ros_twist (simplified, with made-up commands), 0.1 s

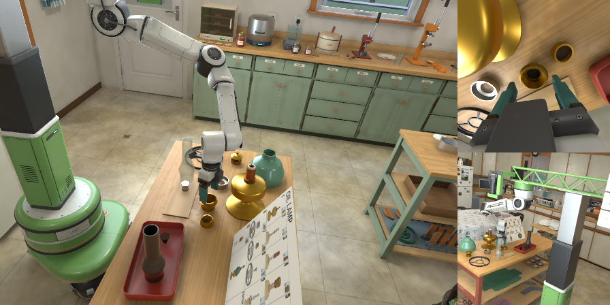R 728 -253 75, 0 -1 -100, -40 -92 1, 74. Base. Camera 783 -1097 840, 0 83 -56, 99 6 9

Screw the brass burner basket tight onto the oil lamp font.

twist: {linear: {x: 0.001, y: 0.000, z: -0.039}, angular: {x: 0.00, y: 0.00, z: 0.00}}
gripper: {position: 0.074}
cmd_vel: {linear: {x: 0.000, y: 0.000}, angular: {z: 0.00}}
